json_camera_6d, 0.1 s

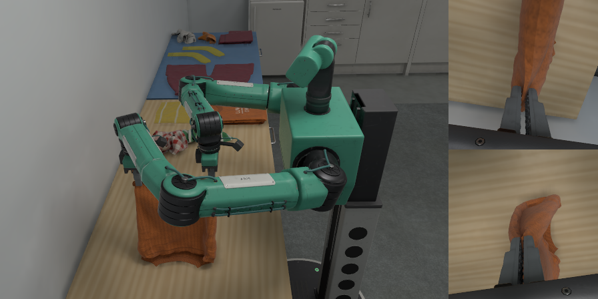R -40 98 1282, 4 83 56, -3 56 -83, 3. L -279 102 1293, 2 82 57, -3 57 -82, 6. Base. Camera 1896, -3 -82 -57
{"right": {"position": [-0.040, 0.098, 1.282], "rotation": [0.999, -0.018, -0.044, -0.026, 0.559, -0.829], "gripper": 0.003}, "left": {"position": [-0.279, 0.102, 1.293], "rotation": [0.999, -0.002, -0.034, -0.027, 0.569, -0.822], "gripper": 0.006}, "base": [0.000, 0.000, 0.000]}

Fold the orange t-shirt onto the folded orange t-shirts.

{"right": {"position": [-0.041, 0.080, 1.268], "rotation": [0.999, -0.019, -0.044, -0.026, 0.559, -0.829], "gripper": 0.000}, "left": {"position": [-0.280, 0.084, 1.279], "rotation": [0.999, -0.002, -0.034, -0.027, 0.568, -0.822], "gripper": 0.007}, "base": [0.000, 0.000, 0.000]}
